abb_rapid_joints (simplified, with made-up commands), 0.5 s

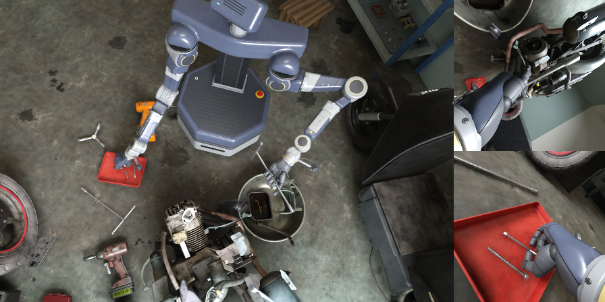R joints 47 19 -35 40 -29 -34 68, 448 -455 -1, -1 0 -100, 52 -85 0, 4, tips 18 34 104, 18 63 106, 6 43 71, -10 41 62, -21 40 57. L joints 86 95 -111 113 -14 3 -80, 529 265 509, 85 -46 26, -21 15 97, 0, tips 54 -100 78, 23 -47 56, 5 -45 53, -12 -42 47, -29 -42 44. Torso joints 23. Base. Camera 883 43 1641, -38 2 -92, -21 97 11
T_ROB_R: MoveAbsJ [46.6,19.4,-34.9,40.2,-28.6,-33.8,68.3], v10, fine, tool0;
T_ROB_R: g_MoveTo 4.2;
T_ROB_R: Set_thumb [18.0,34.1,104.1];
T_ROB_R: Set_index [18.0,63.2,105.7];
T_ROB_R: Set_middle [6.3,43.5,70.9];
T_ROB_R: Set_ring [-9.8,40.7,62.2];
T_ROB_R: Set_little [-21.0,39.6,56.8];
T_ROB_L: MoveAbsJ [86.2,94.8,-111.3,113.1,-13.9,2.9,-79.5], v10, fine, tool0;
T_ROB_L: g_MoveTo 0.0;
T_ROB_L: Set_thumb [54.5,-100.1,78.0];
T_ROB_L: Set_index [23.2,-46.9,56.4];
T_ROB_L: Set_middle [4.9,-44.8,52.8];
T_ROB_L: Set_ring [-12.4,-42.4,46.8];
T_ROB_L: Set_little [-29.1,-42.3,43.8];
Set_torso [22.6];
Set_base [0.0,0.0,0.0];

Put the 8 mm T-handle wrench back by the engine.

T_ROB_R: MoveAbsJ [49.3,16.8,-34.4,48.2,-24.2,-37.6,60.4], v80, fine, tool0;
T_ROB_R: g_MoveTo 11.8;
T_ROB_R: Set_thumb [17.1,27.5,106.9];
T_ROB_R: Set_index [17.1,66.4,107.8];
T_ROB_R: Set_middle [6.4,42.9,72.6];
T_ROB_R: Set_ring [-9.8,39.6,64.8];
T_ROB_R: Set_little [-20.8,38.8,59.1];
T_ROB_L: MoveAbsJ [86.0,95.4,-111.4,113.1,-13.5,3.0,-79.1], v10, fine, tool0;
T_ROB_L: Set_thumb [54.3,-99.8,78.3];
T_ROB_L: Set_index [22.7,-49.1,54.9];
T_ROB_L: Set_middle [4.9,-47.8,51.7];
T_ROB_L: Set_ring [-12.6,-45.0,46.1];
T_ROB_L: Set_little [-29.4,-43.8,42.5];
Set_base [-0.1,0.1,0.0];
